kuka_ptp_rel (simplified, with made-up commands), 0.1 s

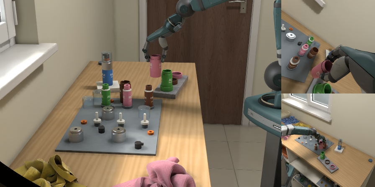R joints 47 -2 116 29 0, 396 -341 981, 0 0 -100, 68 -74 0, 38, tips 15 20 124, 24 73 125, 6 73 125. Torso joints 473. Base. Camera 1145 991 1411, -42 -83 -35, -89 46 -1

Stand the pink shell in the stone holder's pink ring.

PTP_REL {A1 2.48, A2 0.15, A3 -0.95, A4 0.64, A5 0.06}
GRIP(22.9)
